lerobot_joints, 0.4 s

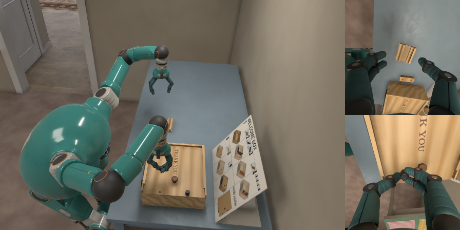R joints 150 68 -89 113 118 -89 72, 436 -112 176, 5 -1 -100, 100 6 5, 5, tips 0 -10 143, 12 12 145, -12 11 145. L joints 144 117 -80 118 -62 113 52, 351 403 209, -1 0 -100, 97 26 -1, 69, tips 0 44 146, 12 -42 147, -12 -42 147. Torso joints 327. Base. Camera 555 -870 1090, -8 77 -63, 99 13 4
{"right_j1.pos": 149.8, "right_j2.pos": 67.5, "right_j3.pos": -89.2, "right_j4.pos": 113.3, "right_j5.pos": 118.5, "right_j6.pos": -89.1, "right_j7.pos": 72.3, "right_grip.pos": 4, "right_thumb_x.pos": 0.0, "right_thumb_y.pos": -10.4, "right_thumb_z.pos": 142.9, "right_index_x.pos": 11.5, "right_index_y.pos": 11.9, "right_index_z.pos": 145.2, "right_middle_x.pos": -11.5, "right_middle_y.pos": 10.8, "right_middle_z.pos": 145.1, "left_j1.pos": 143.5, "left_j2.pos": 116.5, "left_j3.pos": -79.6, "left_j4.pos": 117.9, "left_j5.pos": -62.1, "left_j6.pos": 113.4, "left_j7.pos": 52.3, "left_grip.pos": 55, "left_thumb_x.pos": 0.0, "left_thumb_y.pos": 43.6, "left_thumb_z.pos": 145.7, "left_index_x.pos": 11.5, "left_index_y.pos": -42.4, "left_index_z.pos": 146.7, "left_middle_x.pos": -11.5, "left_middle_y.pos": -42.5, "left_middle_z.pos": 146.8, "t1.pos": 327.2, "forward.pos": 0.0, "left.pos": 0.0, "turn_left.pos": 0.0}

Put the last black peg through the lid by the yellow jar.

{"right_j1.pos": 147.0, "right_j2.pos": 75.1, "right_j3.pos": -89.2, "right_j4.pos": 116.3, "right_j5.pos": 116.2, "right_j6.pos": -90.0, "right_j7.pos": 67.5, "right_grip.pos": 0, "right_thumb_x.pos": 0.0, "right_thumb_y.pos": 8.9, "right_thumb_z.pos": 132.8, "right_index_x.pos": 11.5, "right_index_y.pos": -6.5, "right_index_z.pos": 136.6, "right_middle_x.pos": -11.5, "right_middle_y.pos": -5.3, "right_middle_z.pos": 137.9, "left_j1.pos": 143.5, "left_j2.pos": 116.5, "left_j3.pos": -79.6, "left_j4.pos": 117.9, "left_j5.pos": -62.1, "left_j6.pos": 113.4, "left_j7.pos": 52.4, "left_grip.pos": 55, "left_thumb_x.pos": 0.0, "left_thumb_y.pos": 43.9, "left_thumb_z.pos": 145.7, "left_index_x.pos": 11.5, "left_index_y.pos": -42.5, "left_index_z.pos": 146.8, "left_middle_x.pos": -11.5, "left_middle_y.pos": -42.5, "left_middle_z.pos": 146.8, "t1.pos": 327.2, "forward.pos": 0.0, "left.pos": 0.0, "turn_left.pos": 0.0}
